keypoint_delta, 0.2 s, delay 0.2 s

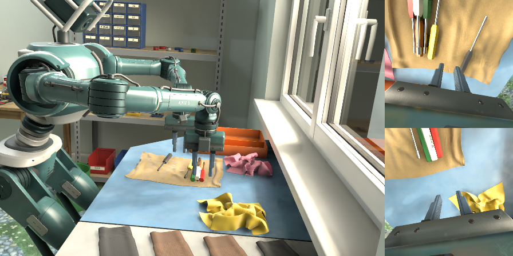R 55 425 1025, 1 100 1, 100 0 -7, 36. L -19 453 1291, 1 100 0, -99 1 14, 26. Base. Camera 1242, 2 28 96, 100 -6 0

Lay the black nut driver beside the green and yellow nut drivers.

R500500500 L465509532496500503504500495 B500500500
